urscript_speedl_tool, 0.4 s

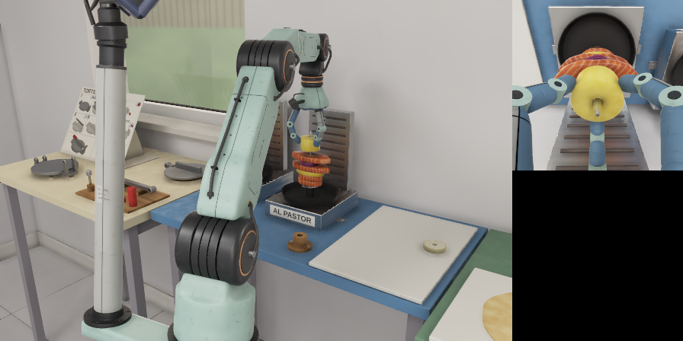R 146 354 1306, -1 100 1, -38 -1 93, 51, tips 0 -34 146, 29 16 146, -29 16 146. Base. Camera 580, -1 32 95, 100 2 0

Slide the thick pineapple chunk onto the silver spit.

speedl(in_tool([0.000, 0.000, 0.031, 0.00, 0.00, 0.00]), a=5)
rq_move(147)
set_thumb([0.000, -0.019, 0.003])
set_index([0.020, 0.014, 0.004])
set_middle([-0.019, 0.012, 0.003])
set_base([0.000, 0.000, 0.000])
